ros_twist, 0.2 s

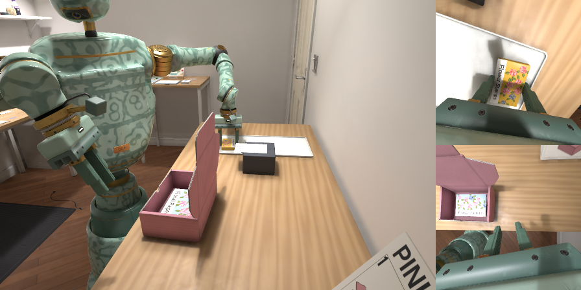R 583 -196 211, 24 30 -92, 78 -62 0, 30. L 287 410 20, 1 0 -100, -71 -71 -1, 58. Base. Camera 1058 -317 474, -69 60 -40, 66 75 -3

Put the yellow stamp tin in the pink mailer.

right_twist: {linear: {x: 0.000, y: 0.000, z: 0.000}, angular: {x: 0.00, y: 0.00, z: 0.00}}
right_gripper: {position: 0.030}
left_twist: {linear: {x: 0.001, y: -0.002, z: 0.006}, angular: {x: 0.00, y: 0.00, z: 0.00}}
left_gripper: {position: 0.054}
cmd_vel: {linear: {x: 0.000, y: 0.000}, angular: {z: 0.00}}
